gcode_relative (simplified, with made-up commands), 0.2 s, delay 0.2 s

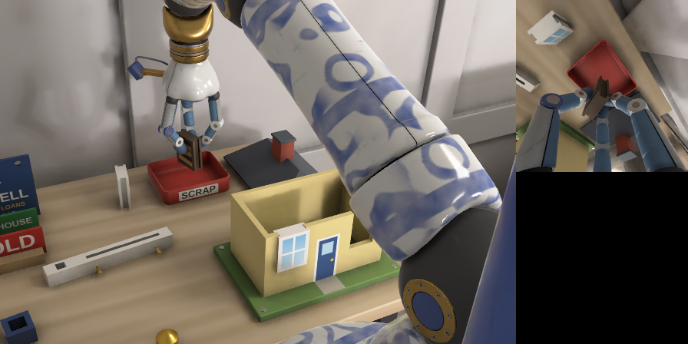R 670 -80 91, 1 0 -100, 24 -97 0, 10, tips 0 -23 146, 4 5 145, -7 5 144. Camera -135 331 597, 70 -47 -53, -55 -84 2

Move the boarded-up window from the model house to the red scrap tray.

G91 G1 X0.2 Y-6.6 Z-16.6 A1.2 B0.3 C0.4 S0.0
